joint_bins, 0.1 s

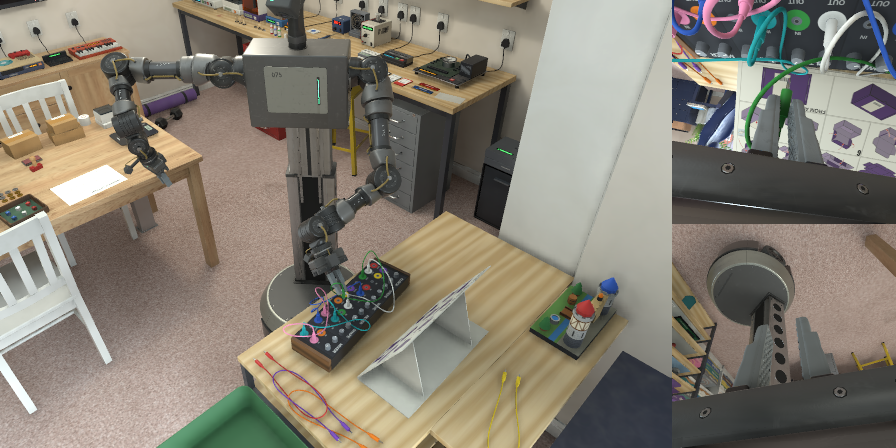R joints 15 93 -44 120 -71 5 -26, 218 -510 1034, -24 20 -95, -62 -79 -1, 24. L joints 43 12 -69 70 21 -87 78, 664 191 953, 54 47 -70, -66 75 -1, 10. Torso joints 924. Base. Camera 1806 289 2115, -78 -8 -62, -8 100 -2

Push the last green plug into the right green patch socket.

128 128 128 128 128 128 128 55 126 125 127 120 129 134 130 0 128 128 128 128
